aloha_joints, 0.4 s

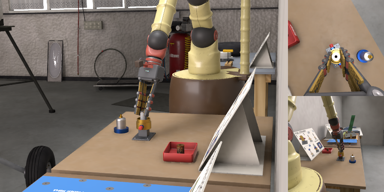R joints -10 24 19 100 -19 15 -149, 685 98 105, 37 -2 -93, -6 -100 0, 24. Torso joints 268. Camera 2122 1166 527, -79 -58 -20, -59 81 -3
[-0.183, 0.428, 0.339, 1.745, -0.331, 0.266, -2.597, 0.18, 0.268]

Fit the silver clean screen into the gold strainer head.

[-0.184, 0.430, 0.341, 1.743, -0.335, 0.265, -2.592, 0.32, 0.268]
